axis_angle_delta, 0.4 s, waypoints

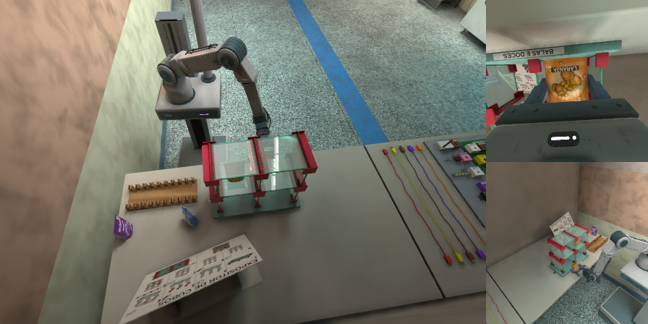R 475 453 925, 95 8 -29, -9 100 0, 77. Base. Camera 1039 323 1825, -53 1 -85, 4 100 -1

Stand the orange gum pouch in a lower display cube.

position: 7.4 0.9 -0.3; rotation: 0.07 -0.03 1.00 1.1; gripper: 7.4
base: 0.0 0.0 0.0
